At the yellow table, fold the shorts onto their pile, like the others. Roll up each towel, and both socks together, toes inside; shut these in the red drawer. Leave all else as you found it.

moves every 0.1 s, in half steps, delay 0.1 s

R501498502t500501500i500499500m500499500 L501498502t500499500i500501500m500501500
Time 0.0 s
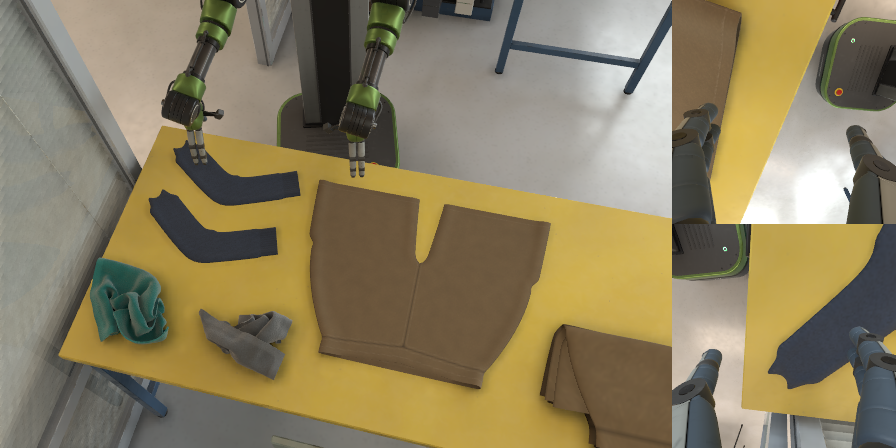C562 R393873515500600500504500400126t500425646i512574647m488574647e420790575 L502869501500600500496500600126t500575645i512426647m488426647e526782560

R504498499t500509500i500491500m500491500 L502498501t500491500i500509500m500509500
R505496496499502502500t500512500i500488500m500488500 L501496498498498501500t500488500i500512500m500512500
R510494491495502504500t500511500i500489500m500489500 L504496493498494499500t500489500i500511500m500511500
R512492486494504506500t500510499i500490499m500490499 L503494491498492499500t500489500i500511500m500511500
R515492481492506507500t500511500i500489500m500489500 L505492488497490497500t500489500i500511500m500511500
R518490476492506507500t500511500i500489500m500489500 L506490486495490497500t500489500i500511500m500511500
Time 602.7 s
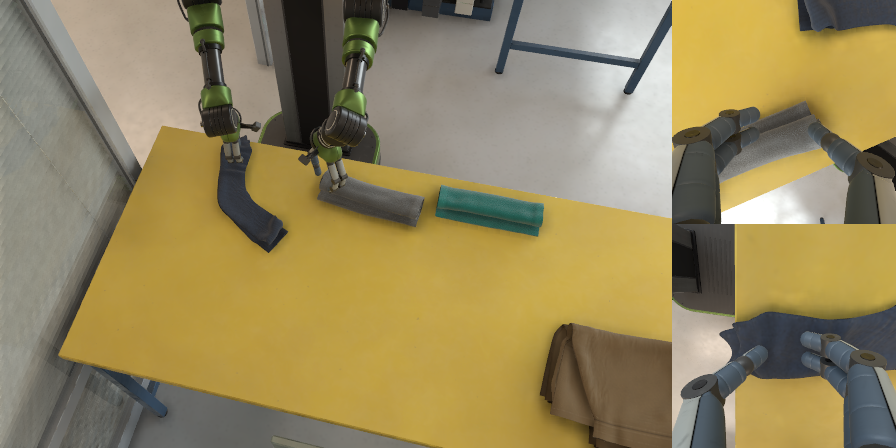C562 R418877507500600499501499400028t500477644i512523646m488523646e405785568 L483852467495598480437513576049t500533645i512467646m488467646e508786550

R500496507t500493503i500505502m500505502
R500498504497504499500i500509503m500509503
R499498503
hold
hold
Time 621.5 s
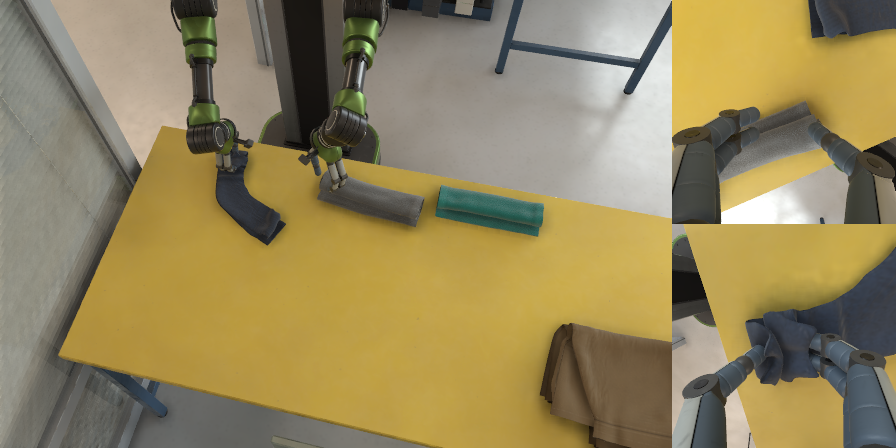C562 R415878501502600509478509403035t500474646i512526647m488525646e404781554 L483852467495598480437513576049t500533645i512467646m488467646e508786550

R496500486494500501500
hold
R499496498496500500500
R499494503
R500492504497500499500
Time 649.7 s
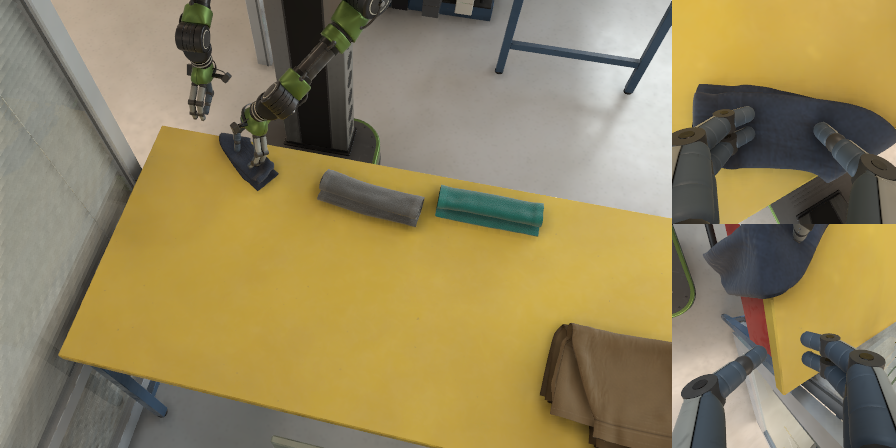C562 R392870536487582444482443420035t500474645i512525647m488526647e410776629 L424880505469588463433507574061t500540646i512462646m488462647e510787561

Lt500502500
hold
hold
Lt500501500
hold
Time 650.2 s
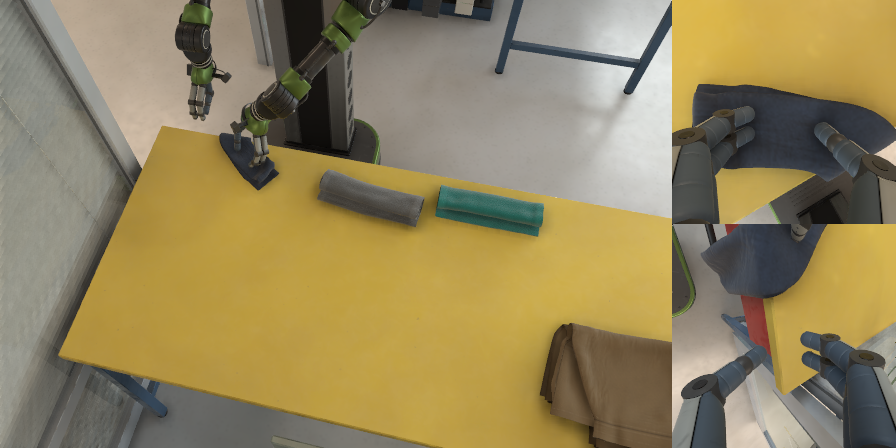C562 R392870536487582444482443420035t500474645i512525647m488526647e410776629 L424880506469588463433507574062t500541646i512462646m488462647e510787562

Lt500500501
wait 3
L506510501
L506508501t500499500
L503508498
L501506494
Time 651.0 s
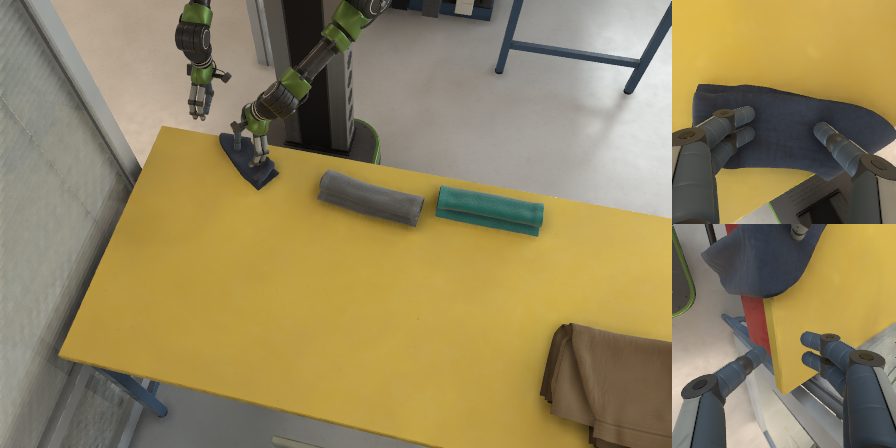C562 R392870536487582444482443420035t500474645i512525647m488526647e410776629 L424880506469588463433507574061t500540646i512462646m488462647e510787562

L501504490
L498502485t500499500
R502500499 L494500480
L493498478t500499499m500499499
L494496475
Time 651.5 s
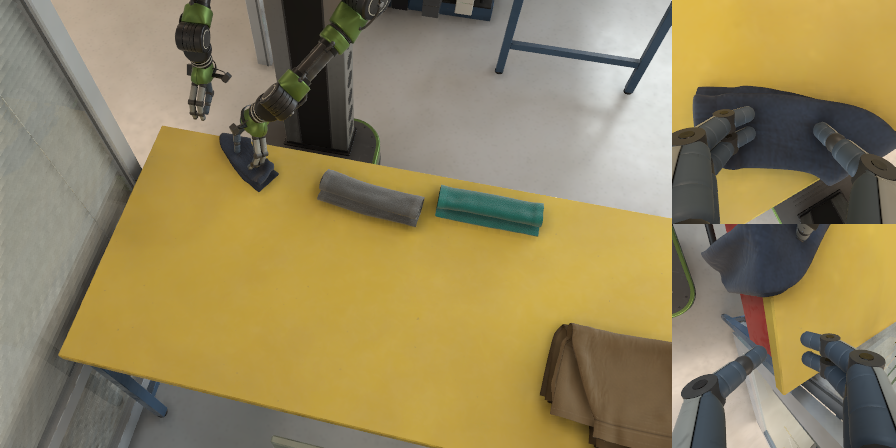C562 R392870536487582444482443420035t500474645i512525647m488526647e410776629 L424880503470588464433508574060t500540646i512462646m488463647e509787561

L496496474m500499500
L496494474
L497496476
L497496476
L497496476t500500501
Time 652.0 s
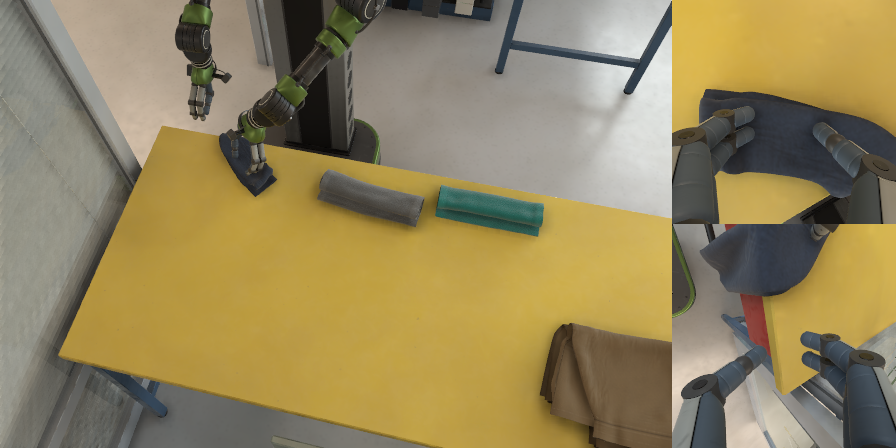C562 R392870536487582444482443420035t500474645i512525647m488526647e410776629 L423879498470588463433508574060t500539645i512462646m488462647e505787558

L496498474
L496500474
L496500474
L496502474
L496502474
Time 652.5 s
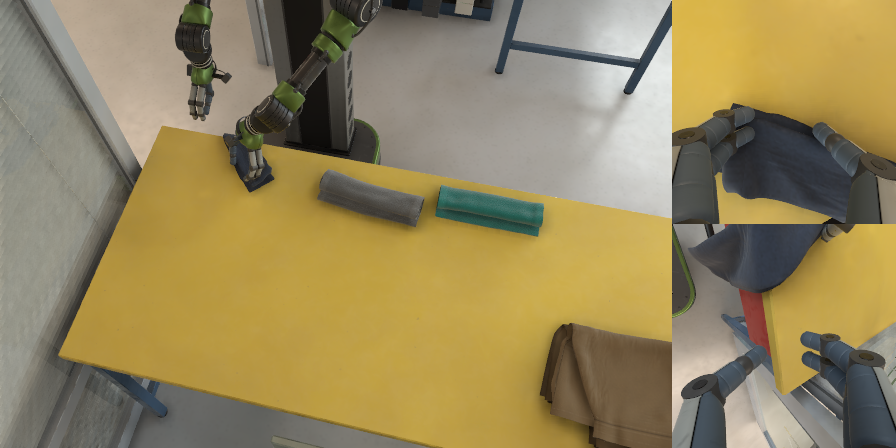C562 R392870536487582444482443420035t500474645i512525647m488526647e410776629 L422879493470588463433508574060t500539646i512462646m488462647e503786555

L495502473
L496498474
L497498476
L497498476
L496498474
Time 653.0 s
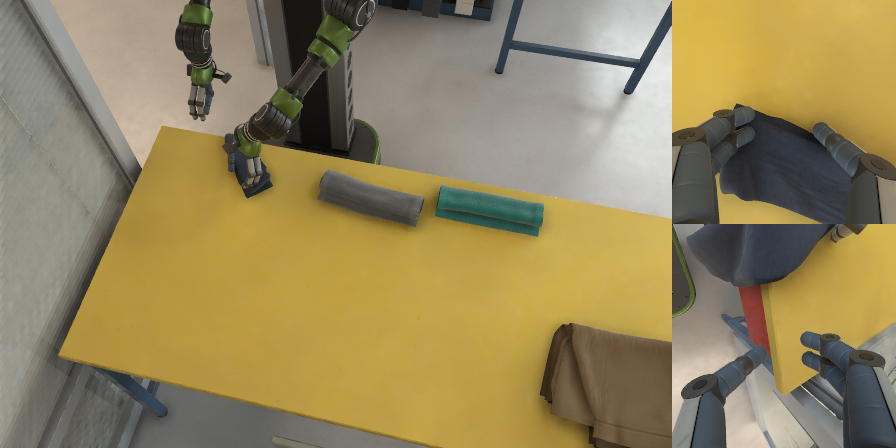C562 R392870536487582444482443420035t500474645i512525647m488526647e410776629 L421879487470588463433508574060t500539646i512462646m488462647e500786551

L496500474
L496496474
L497494476
L500494477
L497496476
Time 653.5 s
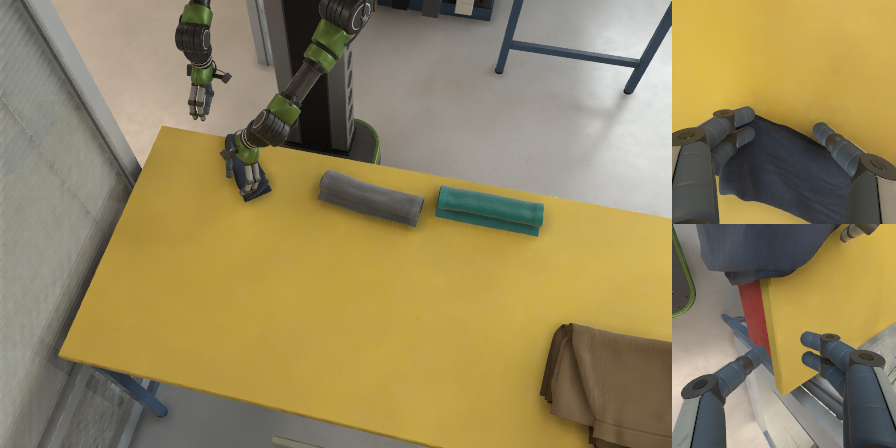C562 R392870536487582444482443420035t500474645i512525647m488526647e410776629 L420879482470588463433508574060t500539646i512462646m488462647e497785546

L497500476
L497500476
L497496476
L498496475
L498498475
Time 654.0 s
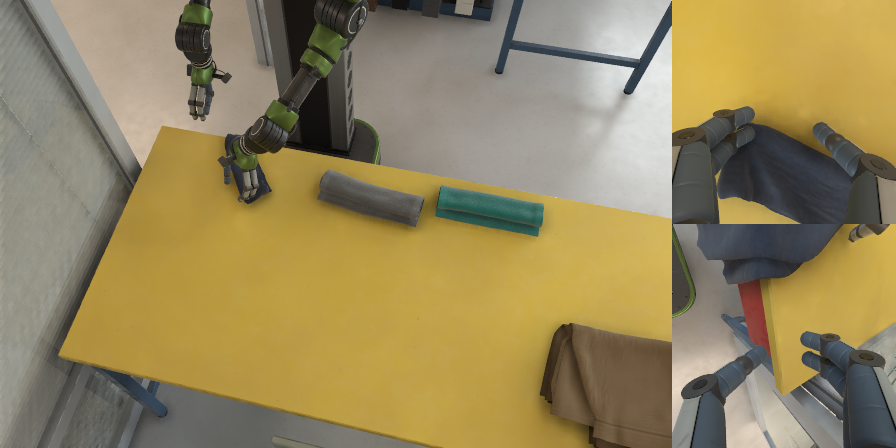C562 R392870536487582444482443420035t500474645i512525647m488526647e410776629 L419878476470588463433508574060t500539646i512462646m488462647e494783542

L497500473
L496498474
L497496476
L499494479
L498496482
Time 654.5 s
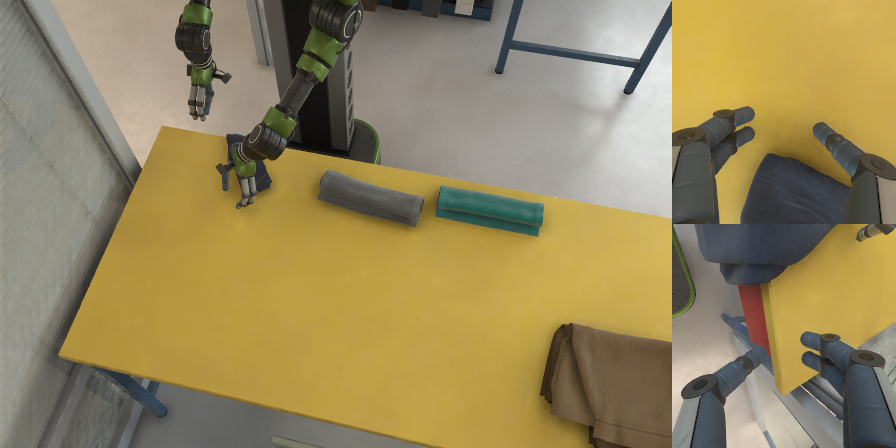C562 R392870536487582444482443420035t500474645i512525647m488526647e410776629 L419878470470588463433508574060t500539646i512462646m488462647e491781536

L499498484
L500500488
L500500493
hold
hold
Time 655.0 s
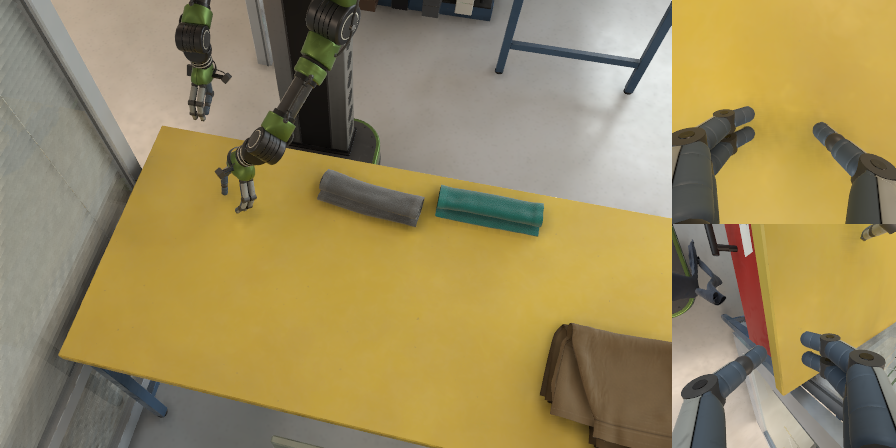C562 R392870536487582444482443420035t500474645i512525647m488526647e410776629 L418878468470588463433508574060t500539646i512462646m488462647e490780534

hold
hold
hold
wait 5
L507496496497502499500t500495500i500505500m500505500
L515494490496504500500i500510500
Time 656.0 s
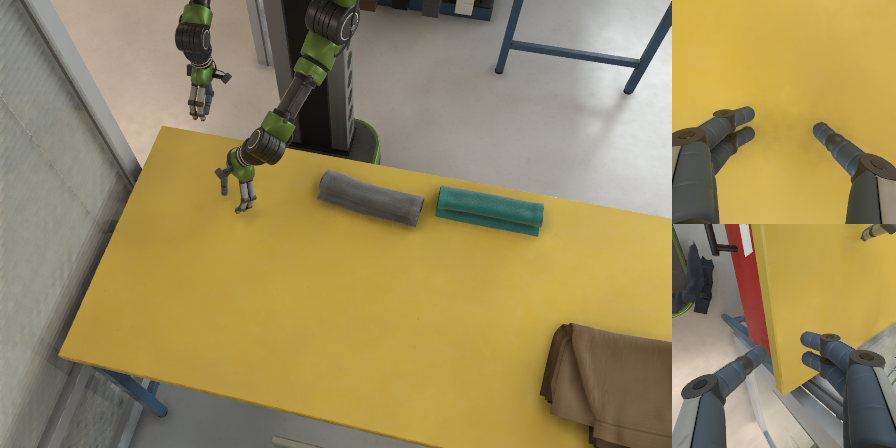C562 R392870536487582444482443420035t500474645i512525647m488526647e410776629 L418878468470588463433508574060t500539646i512462646m488462647e489780534

L524492482491506501500t500495500i500505500m500505500
L533490477486508500500t500495500i500505500m500505500
L541486472483510499500t500495500i500503500m500505500
L548482468480512498500t500497499i500502500m500502500
L558480464477516498500t500492498i500506499m500506499
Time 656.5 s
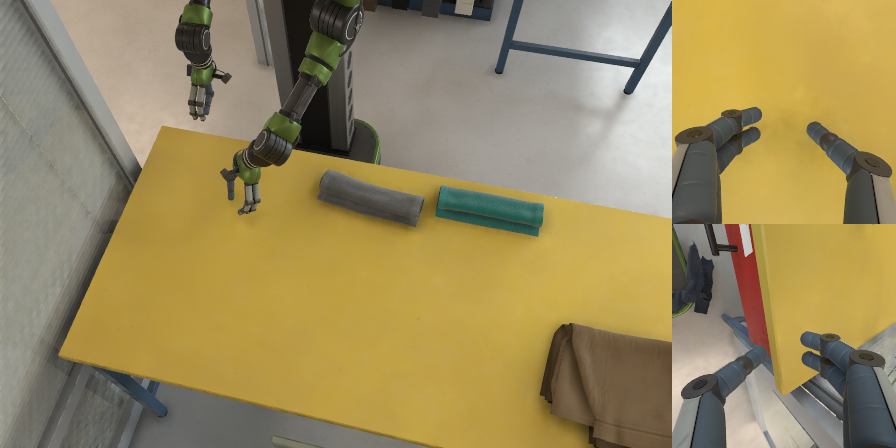C562 R392870536487582444482443420035t500474645i512525647m488526647e410776629 L423876464468585459437513576045t500532646i512470646m488469647e492781535

L564478462476518496500t500496499i500502499m500503499
L575474462472520494500t500492498i500506499m500507499
L582472461470520493500t500503501i500499501m500499501
L586470465469522491500i500498501m500498501
L589470468470522490500
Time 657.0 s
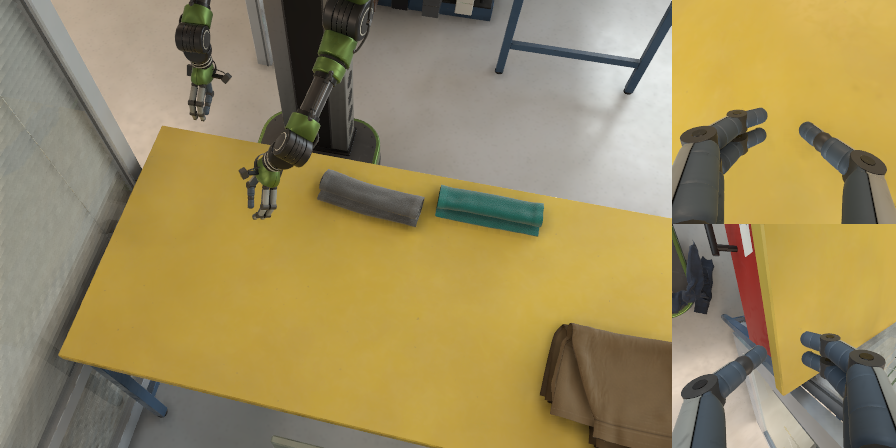C562 R392870536487582444482443420035t500474645i512525647m488526647e410776629 L439871455464577447449531580035t500526645i512474646m488474646e501784541

L588470475472522489500
L590470481474522488500
L590470486473522486500
L589472491474522485500
L588474497476522484500
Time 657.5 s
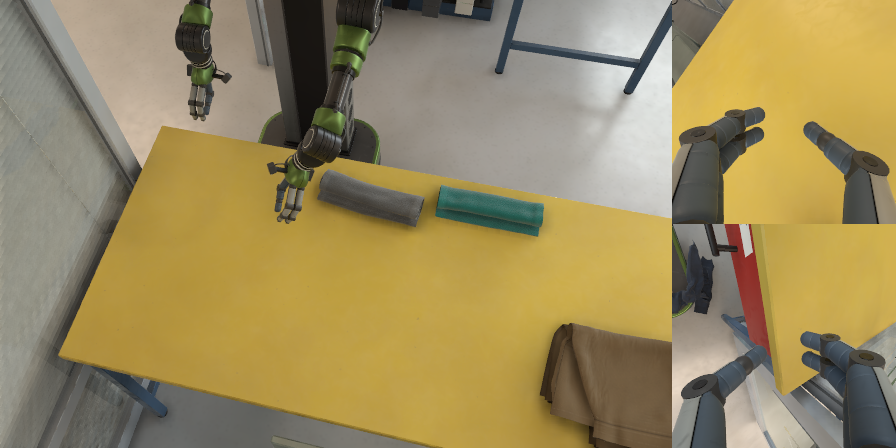C562 R392870536487582444482443420035t500474645i512525647m488526647e410776629 L455865450461570440464549579040t500529645i512472647m488472647e505785547

L588474501478522483500
L588476509479522482500
L588474513480522484500
L585478520482522483500
L585478522484522482500
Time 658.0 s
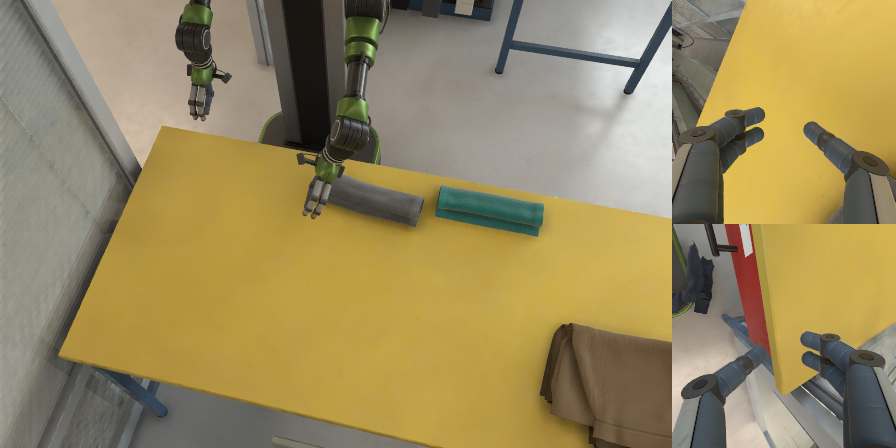C562 R392870536487582444482443420035t500474645i512525647m488526647e410776629 L474860451458564436484564575040t500529645i512472647m488472647e509786555

L584480528486522481500
L582482533487522480500
L580482537490520480500
L579484543492520479500
L576484547493520478500
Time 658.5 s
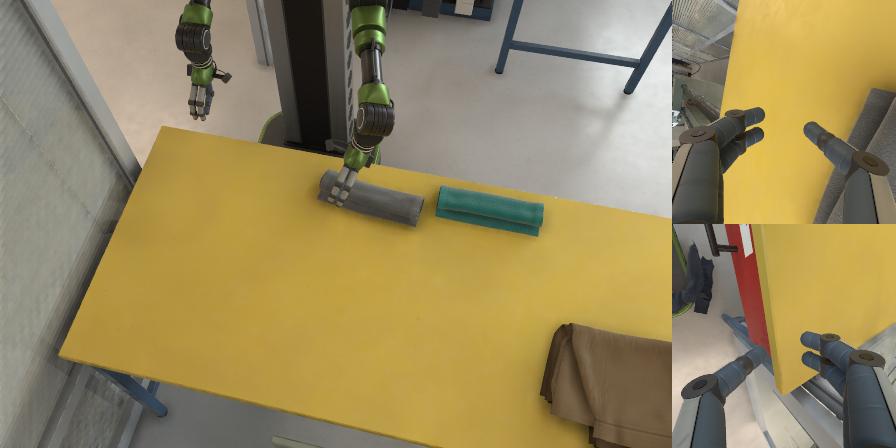C562 R392870536487582444482443420035t500474645i512525647m488526647e410776629 L493855457456564437507573568040t500529645i512472647m488472647e509787565

L574484550494520480500
L572486554497520480500
L571486557499520479500
L570488562499520479500
L567486566502520480500
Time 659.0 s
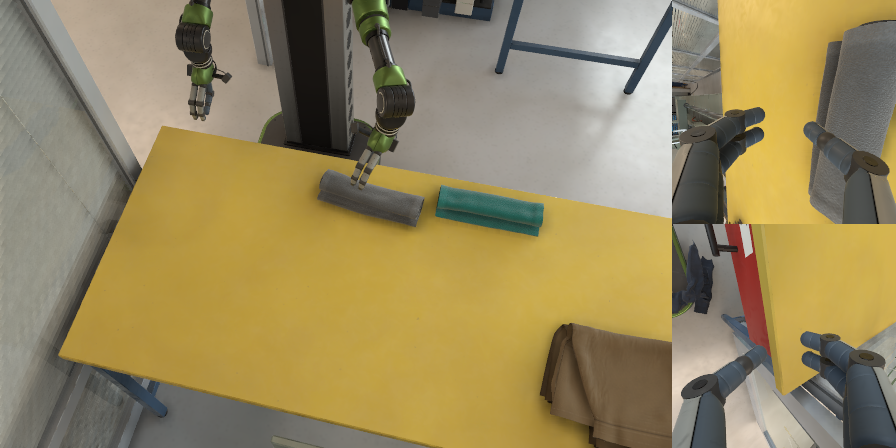C562 R392870536487582444482443420035t500474645i512525647m488526647e410776629 L507853467456568441525572564040t500529645i512472647m488472647e507786572

L563488571504518481500
L559486572505518482500
L553488570507516484500
L547488567508516486500
L539488563508514486500
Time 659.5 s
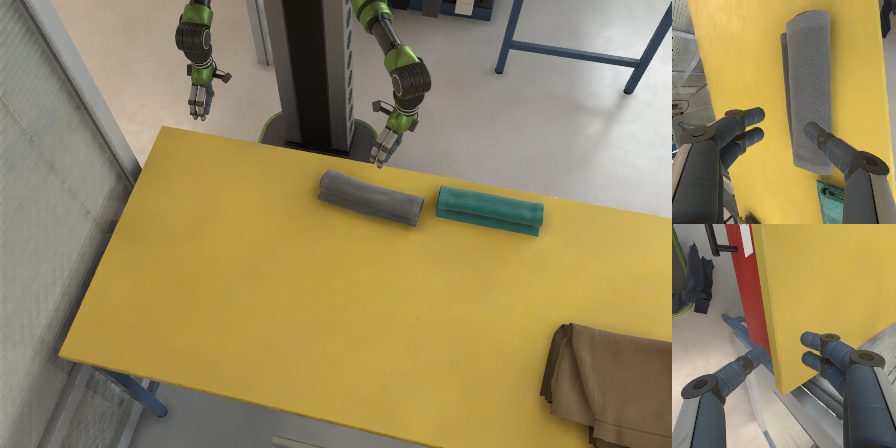C562 R392870536487582444482443420035t500474645i512525647m488526647e410776629 L521850484458575449545566561040t500529645i512472647m488472647e502785580

L534488559507512489500
L529490550506510491500
L523492544507508493500
L517494534506506494500
L511494526504504495500
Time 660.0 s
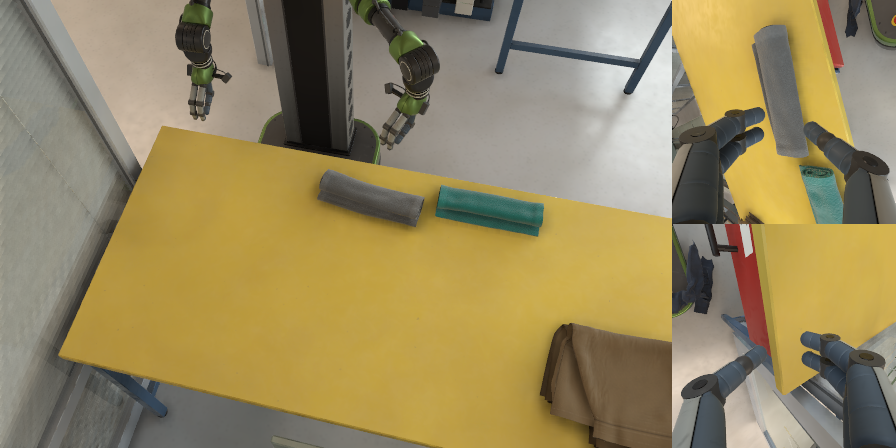C562 R392870536487582444482443420035t500474645i512525647m488526647e410776629 L527848495460581457554559560040t500529645i512472647m488472647e497783583

L508496516
hold
hold
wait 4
L499500498
hold
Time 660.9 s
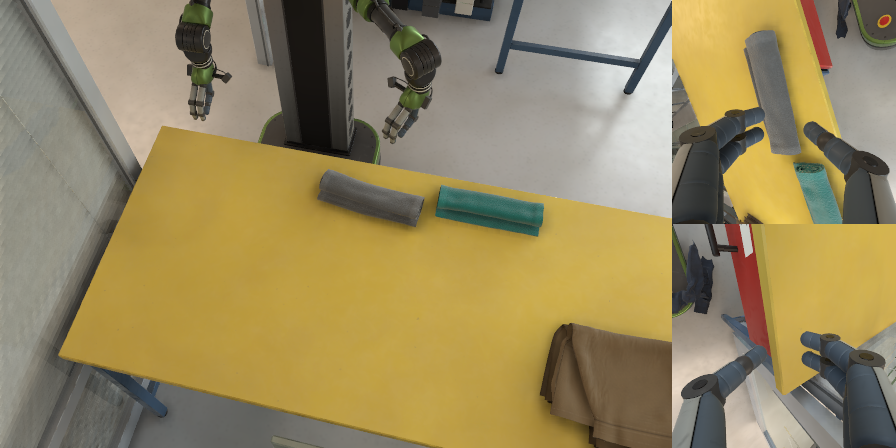C562 R392870536487582444482443420035t500474645i512525647m488526647e410776629 L528848498461582458556557560040t500529645i512472647m488472647e496783584

hold
L500500500
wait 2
B496501500
B485504500
B470509500
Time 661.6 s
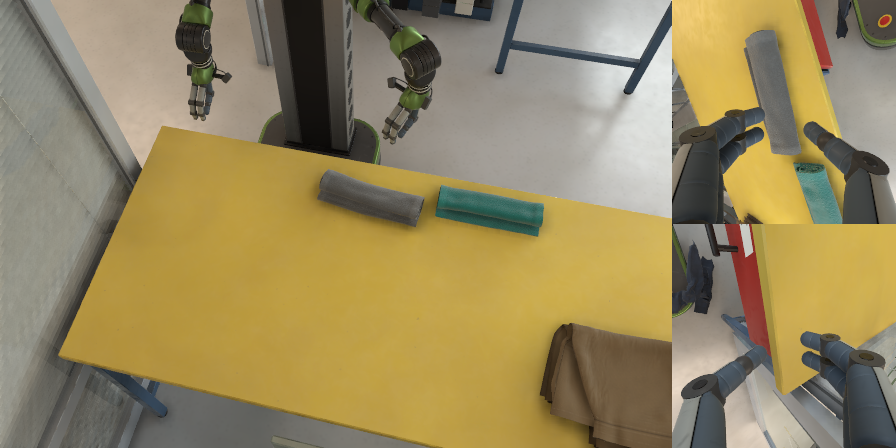C562 R392870536487582444482443420035t500474645i512525647m488526647e410776629 L528848498461582458556557560040t500529645i512472647m488472647e497783584

B457513500
B449516499
B448516499
B453514500
B464511500
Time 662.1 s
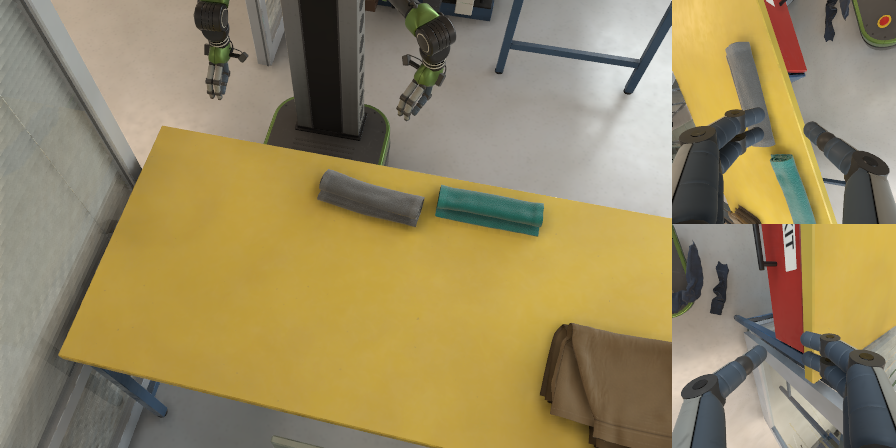C562 R404870558487582444482442420035t500474645i512525647m488526647e422776650 L540847519461582458556558560040t500529645i512472647m488472647e508783605

B479506500
hold
hold
hold
hold
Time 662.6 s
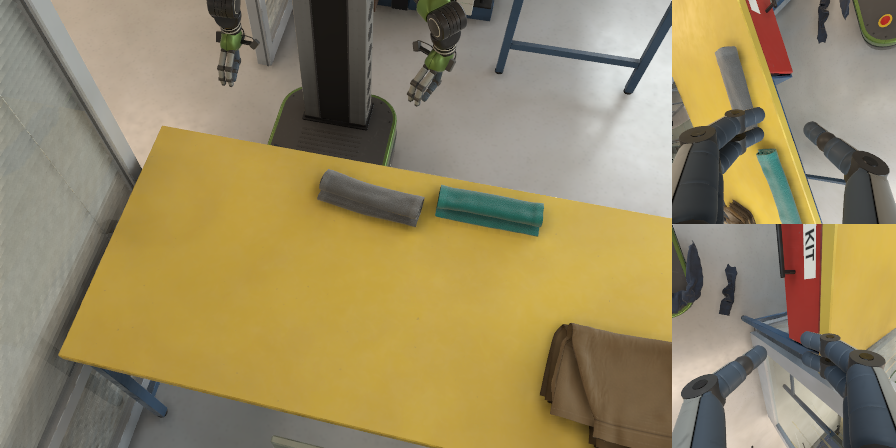C562 R409870566487582444482443420035t500474645i512525647m488526647e427777658 L545848527461582458556557560040t500529645i512472647m488472647e514783614

hold
hold
hold
hold
hold
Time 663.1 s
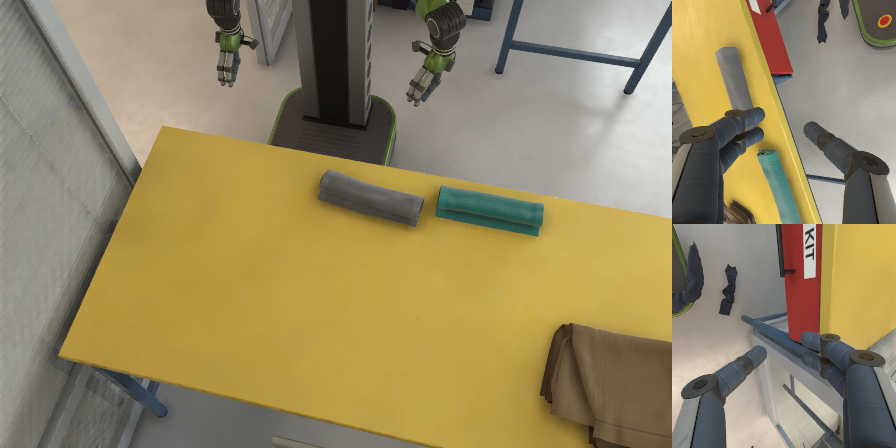C562 R409870566487582444482442420035t500474645i512525647m488526647e427776659 L545847528461582458556558560040t500529645i512472647m488472647e514783614

hold
hold
L501500502
hold
R501500502 L501500502
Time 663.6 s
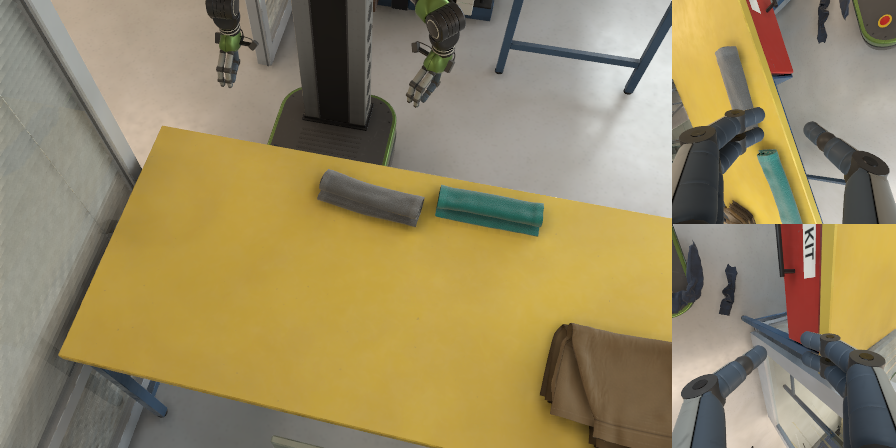C562 R409870566487582444482443420035t500474645i512525647m488526647e427776659 L545848527461582458556557560040t500529645i512472647m488472647e514783614

R500504500 L500504500
R500512500e500512500 L500510500e500512500
R500520500e500522500 L500520500e500522500
R500528500e501532502 L500528500e500532500
R500534500e501538502 L498536501e500538500
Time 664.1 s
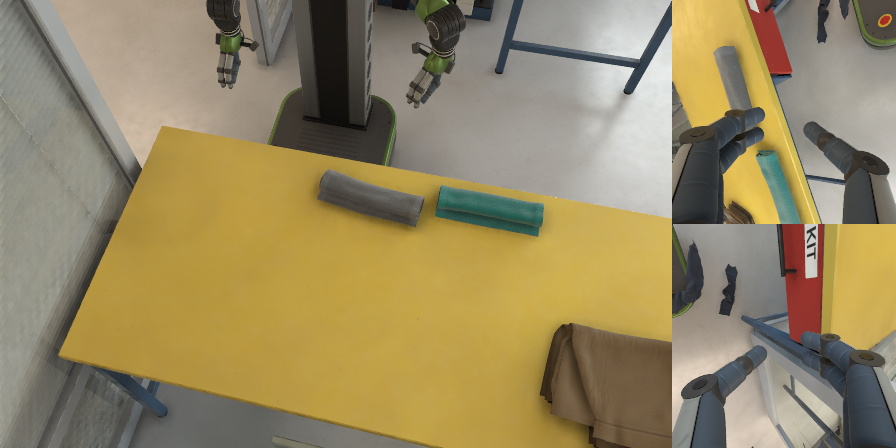C562 R409872566487582444482443420035t500474645i512525647m488526647e427778659 L545849527461582458556557560040t500529645i512472647m488472647e514785614

R500542500e500544500 L498542501e500544500
R500552500e500550500 L500550500e500550500
R500560500e499554498 L500558500e500554500
R500566500e500556496 L500566500e502556499
R500564500e501556497 L500564500e500554500
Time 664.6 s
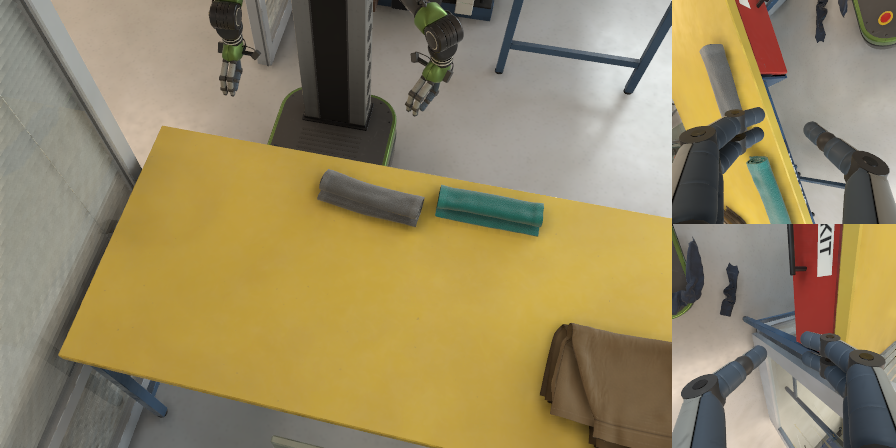C562 R409881566487582444482443420035t500474645i512525647m488526647e427787659 L545859527461582458556557560040t500529645i512472647m488472647e514794614

R501558502e500554500 L500558500e500554500
R499552503e501554502 L501552502e500554500
R499554503e500554500 L501554502e500554500
R500552500e500554500 L501552502e500554500
R500554500e500554500 L498554501e500554500
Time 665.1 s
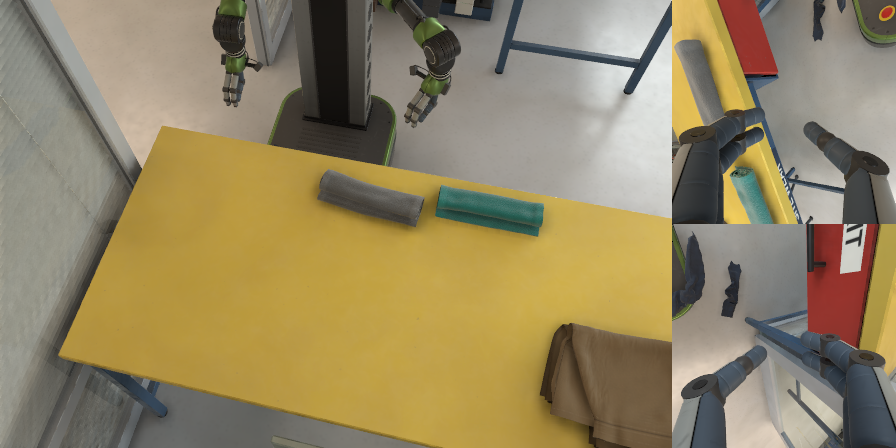C562 R409894566487582444482443420035t500474645i512525647m488526647e427799658 L545871527461582458556557560040t500529645i512472647m488472647e514805614

R500554500e500554500 L500554500e500554500
R500552500e500554500 L500554500e500554500
R500554500e500554500 L500554500e500554500
R500552500e500554500 L500552500e500554500
R500552500e500554500 L498552501e500554500
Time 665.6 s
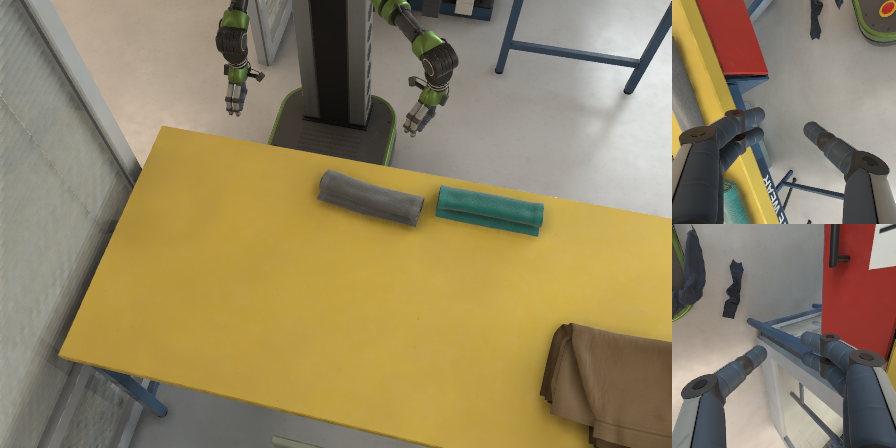C562 R409905566487582444482443420035t500474645i512525647m488526647e427810658 L545883527461582458556557560040t500529645i512472647m488472647e514817613

R500554500e500554500 L500554500e500554500
R501554502e500554500 L500554500e500554500
R501554502e500554500 L501552502e500554500
R500552500e501554502 L501552502e500554500
R500554500e500554500 L499554503e500554500
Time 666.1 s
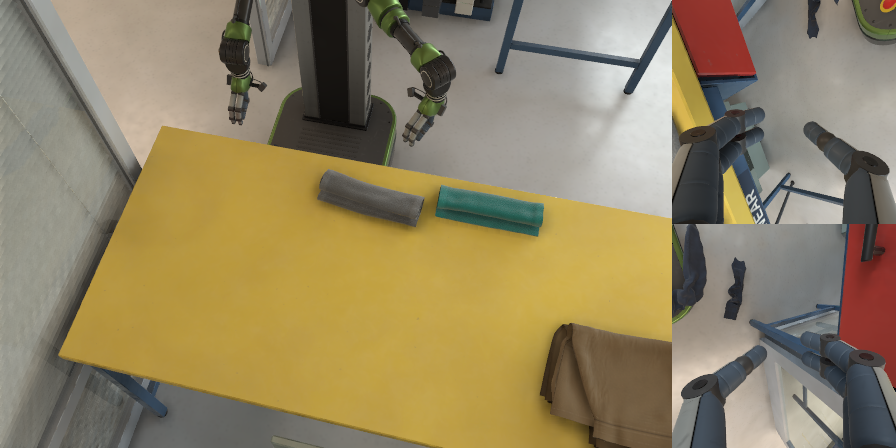C562 R409916566487582444482443420035t500474645i512525647m488526647e427821658 L545894527461582458556557560040t500529645i512472647m488472647e514828613

R500554500e500554500 L500554500e500554500
R500554500e500554500 L500554500e500554500
R500552500e501554502 L500552500e500554500
R500554500e500554500 L500554500e500554500
R498552501e501554502 L500552500e500554500
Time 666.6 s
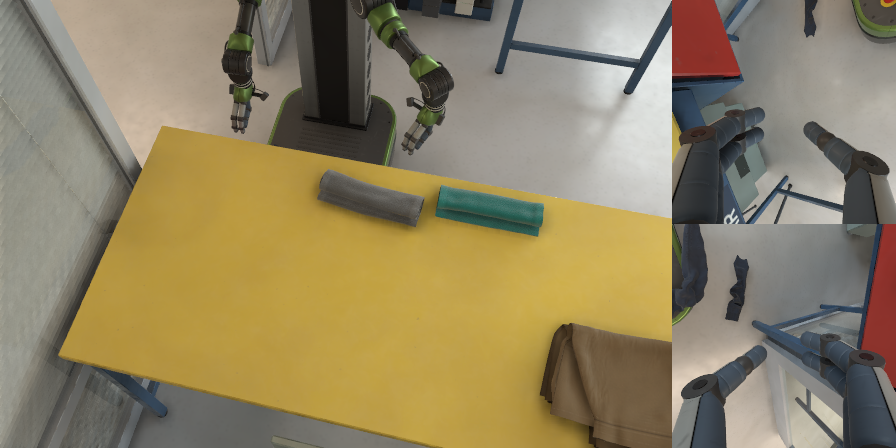C562 R409928566487582444482443420035t500474645i512525647m488526647e427833658 L545905527461582458556557560040t500529645i512472647m488472647e514839614

R498554501e500554500 L500554500e500554500
R500552500e501554502 L500552500e500554500
R501554502e500554500 L500554500e500554500
R501554502e500554500 L500554500e500554500
R500554500e500554500 L500554500e500554500
